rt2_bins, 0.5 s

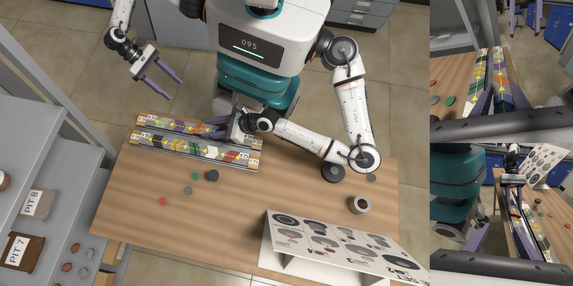R 253 -239 130, -1 77 -64, 100 1 0, 68. L 310 -66 54, 21 -78 -60, -97 -26 0, 47. Base. Camera 710 199 1032, -34 -20 -92, -47 88 -2

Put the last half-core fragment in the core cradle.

0 128 128 128 128 128 128 119 128 128 117 128 128 128 119 128 128 128
